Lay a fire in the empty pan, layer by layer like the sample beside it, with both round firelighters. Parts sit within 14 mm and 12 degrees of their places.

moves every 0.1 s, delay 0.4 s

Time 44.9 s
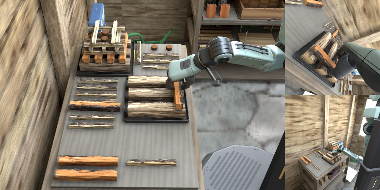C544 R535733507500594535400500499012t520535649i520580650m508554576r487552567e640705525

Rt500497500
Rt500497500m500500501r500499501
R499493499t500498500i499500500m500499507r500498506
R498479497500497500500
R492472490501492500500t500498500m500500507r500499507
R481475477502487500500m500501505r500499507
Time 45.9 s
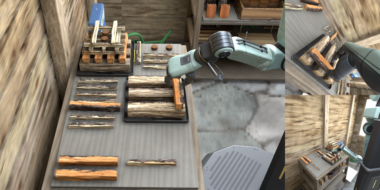C544 R533726505497594535400500493019t519530649i520584650m508553582r487549573e636706523

R467501461501481501500
R467502461501481501500m500499502
R466504461501481502500
R466505462500481502500
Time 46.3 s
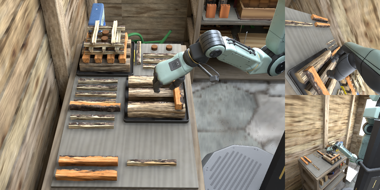C544 R519720489488592537406501467021t519529649i520584650m508553587r487548579e621706516

R467506462500481502500
R467507463500481502500
R466508463500481502500
R466508463500481502500
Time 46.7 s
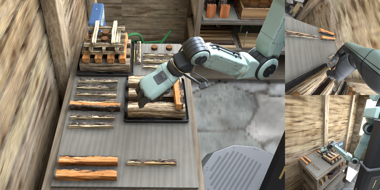C544 R504721471476591534419501441020t519529649i520584650m508552589r487548580e608705509

R466509462500481502500
R467510463500481502500
R467510464500481502500
R469511465499482502500
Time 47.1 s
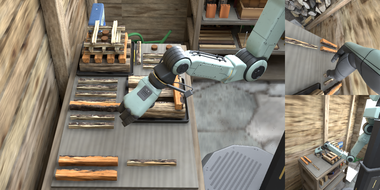C544 R489724454466590528439501421020t519529649i520584650m508552589r487548580e595701502

R471511468499483502500
R475511473499485502500
R477510476499487502500
R479511478499488502500
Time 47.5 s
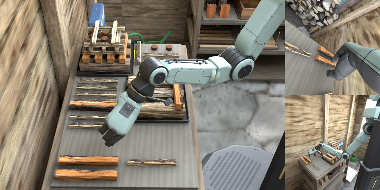C544 R474728437457589518464502407020t519529649i520584650m508552589r487548580e580694495

R482512481499489502500
R485514484499490501500
R490511491499493500500
hold
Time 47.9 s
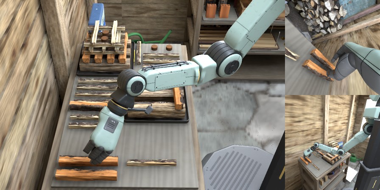C544 R463732423452587508486501401020t519529649i520584650m508552589r487548580e567684488

R500501501
R501500501
hold
hold
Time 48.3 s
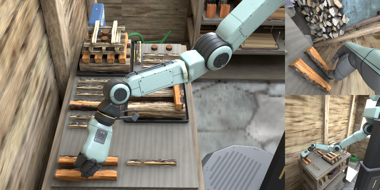C544 R456737415450587500500500400020t519529649i520584650m508552589r487548580e556673484

hold
R500501500
hold
hold
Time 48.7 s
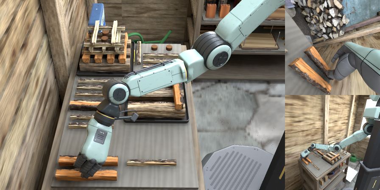C544 R456737416450587500501500400020t519529649i520584650m508552589r487548580e556673484

R501507501
R501514501
R500514501
R500510500500500501500
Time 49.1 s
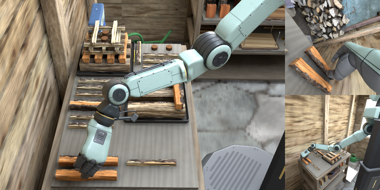C544 R456737416450587500501500400020t519529649i520584650m508552589r487548580e556673484

R500509499
R501508498t500502500i500497500
R500507498t500505500i501494500
R500508499i501494500
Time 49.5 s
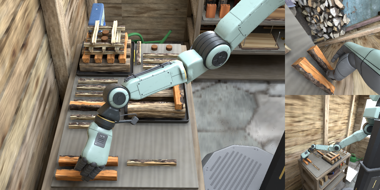C544 R456742416450587500501500400020t519529649i520584650m508552589r487548580e555672484

R500505500t500499500i501494500
Rt501500500i500499500
Rt501506499i501493498m500500499r500500499
Rt501515497i501489497m500500496r500500496
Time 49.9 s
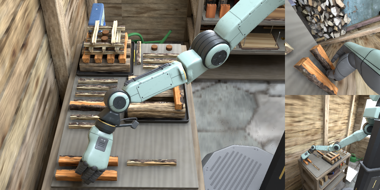C544 R456746415450586500501500400017t519530649i520581650m508552589r487548580e554670483

Rt501518495i502484495
Rm500500496r500500496
Rt502517495i503484495m500500496r500500497
Rt502516496m500500496r500500497
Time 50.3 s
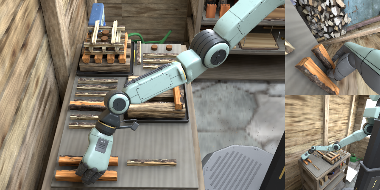C544 R456747415450586500501500400015t520531649i521577650m508552589r487548580e554670483

Rm500500496r500500497
Rm500500496r500501497
R500499500
Rm500500496r500501497
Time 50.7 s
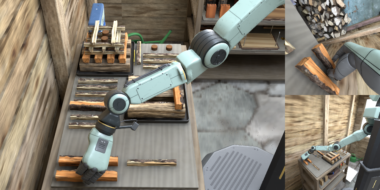C544 R456747415450586500501500400012t519533648i521577650m508552584r487548575e554670483

R500499499
hold
Rm500502499r500501498
hold
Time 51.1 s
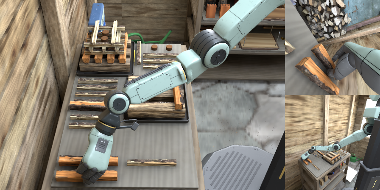C544 R456747415450586500501500400012t519533648i521577650m509552579r487549571e554670483

R501492501500501500500
R501480502500503500500r499501499
R504473504500505500500
R508476509500507500500
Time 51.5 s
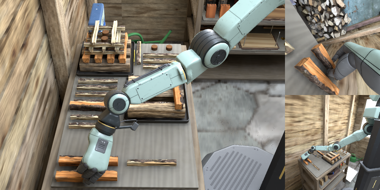C544 R456747415450586500501500400013t519533648i521577650m509554576r487550568e554669482

R512482515501509500500
R513485517501511500500
R515486520500513500500
R519487526500514500500
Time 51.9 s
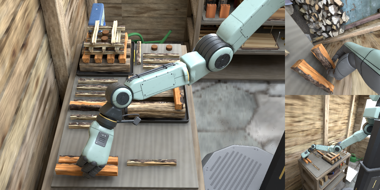C544 R457738416450586502495500400013t519533648i521577650m509554576r486551567e558675484

R523489531500516500500
R526490534500518500500
R527491537501519500500
R527492538501519500500
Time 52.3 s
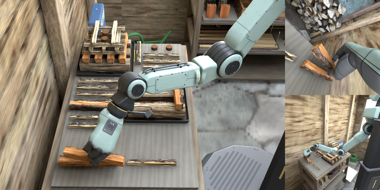C544 R463732425451586511478500403013t519533648i521577650m509554576r486551567e568685489

R527494538501519499500
R527496539501519499500
R527497539501519500500
R528497539501520500500
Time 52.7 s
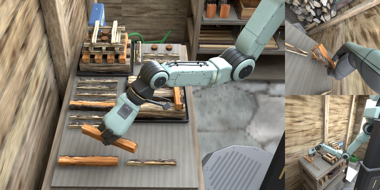C544 R475727441455586523453499412013t519533648i521577650m509554576r486551567e583695495

R528498539501520500500
R527499539501519499500
R527500539501519499500
R527500539501519499500
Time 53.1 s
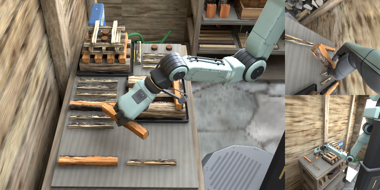C544 R487725459464587534430499429013t519533648i521577650m509554576r486551567e595701502

R527501539502519499500
R526502539502520499500
R526504539501520500500t503517496
R527505540501519500500
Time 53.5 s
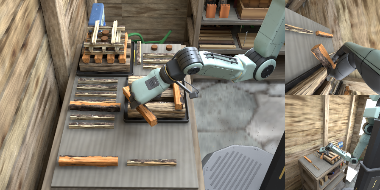C544 R499724477475587543412499452013t519533648i521577650m509554576r486551567e606704508

R525507538501518499500
R521510531501516499500
R515511522501512499500
R507507511501506499500
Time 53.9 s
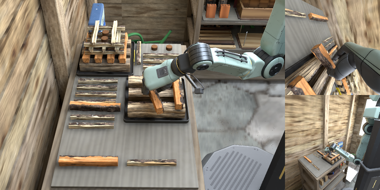C544 R511725494489587548402499479013t520533648i521577650m509554576r486551567e616706513

hold
hold
hold
R500506500
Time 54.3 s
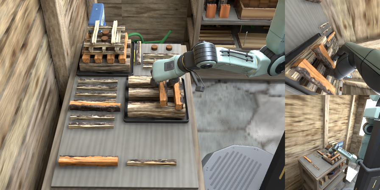C544 R520729507500587550400500500013t520533648i521577650m509554576r486551567e623706517

R501512500
R501511500
R500506500t501513497i501488497
R500503500t500504499i500496499
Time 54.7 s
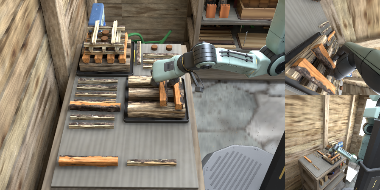C544 R520729507500587550400500500013t520533648i521577650m509554576r486551567e623706517

R500502500t500499500i500501500
hold
Rt500499500
Ri500501500
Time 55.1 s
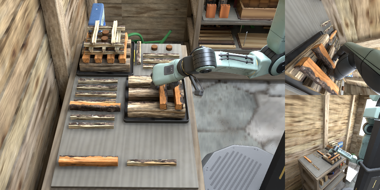C544 R520733507500587550400500500013t520533648i521577650m509554576r486551567e624706518

Rt500497500i500503500
Rt501496500i500504500
Rm500500501r500500501
R500498500500499500500t500499500i499502500m500499505r500498505
R500486499500497500500t499501500
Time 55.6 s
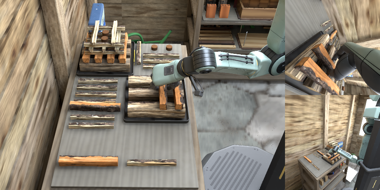C544 R520733507500587550400500500016t520531649i521579650m509554576r486551567e624706518

R497474496500494500500t499500500i499502500m500499506r501498505
R489472486499489500500t499498500i499503500m499499506r501499506
R481478476498484499500t500498500m499500503r501499506
R475486470498482499500m500500503r500500505
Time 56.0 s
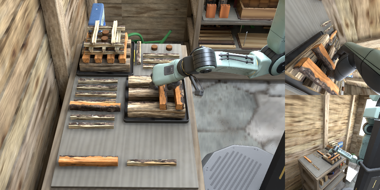C544 R520732507500587550400500499021t521528649i521583650m509554579r486550570e624706518

R473492469498482500500m500500503r500500503
R473497468497482500500m500500503
R473500468497481499500m500500503r500500501
R472502468498481499500
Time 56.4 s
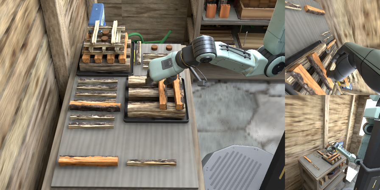C544 R514722499491587548402500480023t520527649i520586650m508553585r487548577e619706515

R472503468498481499500m500500502
R472504468497481499500
R472505468497481499500
R473506468497481499500
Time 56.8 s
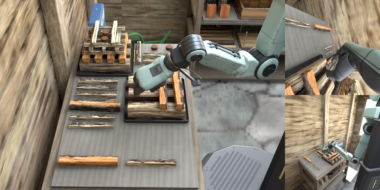C544 R502721484479589541411501454023t520527649i520586650m508552588r487549579e610705511

R473507468497481499500
R472508469498482499500
R472508469498482498500
R472509469498481498500
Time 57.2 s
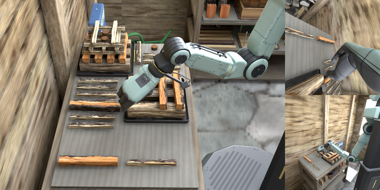C544 R489722469471590532428501430023t520527649i520586650m508552589r487549579e599703507

R472510469498481498500
R473510470498482498500
R474510471498482498500
R477510475498484499500
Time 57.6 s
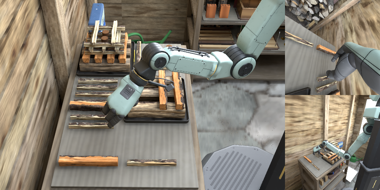C544 R477726455466592521450501413023t520527649i520586650m508552589r487549579e585698502

R481510479499487499500
R483511481499488499500
R485511483499489499500
R487512487499490499500
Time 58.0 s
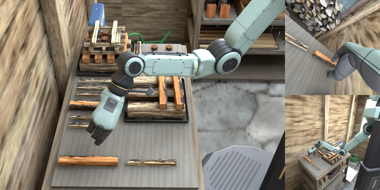C544 R465730441465593510476501403023t520527649i520586650m508552589r487549579e570688497

R490512489499491499500
R494507493
hold
R501500500500500500500
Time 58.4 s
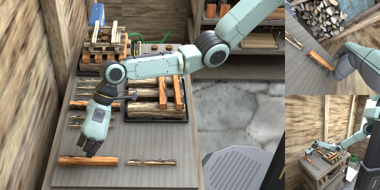C544 R458734432465594503493501400023t520527649i520586650m508552589r487549579e557677492

hold
R500502501
R500511501
R500521500
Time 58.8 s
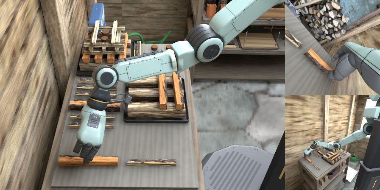C544 R456737430466594500499500400023t520527649i520586650m508552589r487549579e551670490

R501522500500499500500
R500515500t500501500i500497500
R500508500t500505500i501494500
R500504500i501494500
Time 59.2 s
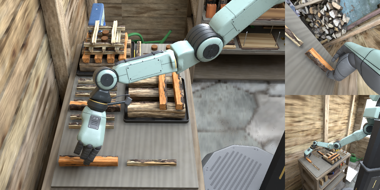C544 R456740430466594501499500400023t520527649i520586650m508552589r487549579e550669490

R500501500t500504500i501494500
Rt499504500i500494500
Ri500494500
Rt499500500i500498500
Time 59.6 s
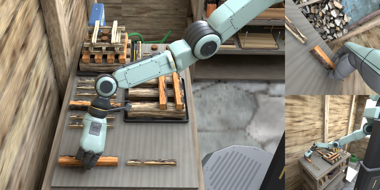C544 R456747430466594500500500400019t520529649i520583650m508552589r487549579e548666489

Rt501506499i501493498m500500499r500500499
Rt502513497i502488496m500499496r500500496
Rt502517495i502484495
Rm500500496r500500496
